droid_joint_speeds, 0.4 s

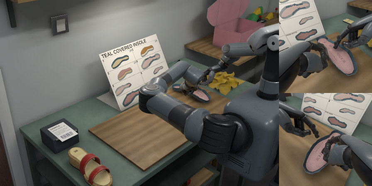R joints 51 103 -64 104 136 -47 -12, 505 -374 65, -25 41 -88, 94 32 -12, 0, tips 35 77 94, 29 109 121, 6 40 64, -13 38 59. L joints 87 16 -76 75 -116 52 -96, 502 -268 71, -18 -45 -88, -98 19 10, 0, tips 35 -77 95, 29 -109 121, 6 -40 65, -13 -38 59. Torso joints 571. Base. Camera -292 918 887, 61 -61 -50, -70 -71 1

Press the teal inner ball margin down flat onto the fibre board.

[-0.04, -0.03, -0.02, 0.00, -0.01, 0.05, -0.03, 1.00, 0.000, 0.000, 0.000, 0.000, 0.000, 0.000, 0.000, 0.000, 0.000, 0.000, 0.000, 0.000, 0.01, -0.17, -0.02, -0.18, -0.02, -0.03, 0.00, 1.00, 0.000, 0.000, 0.000, 0.000, 0.000, 0.000, 0.000, 0.000, 0.000, 0.000, 0.000, 0.000, 0.000, 0.000, 0.000, 0.000]
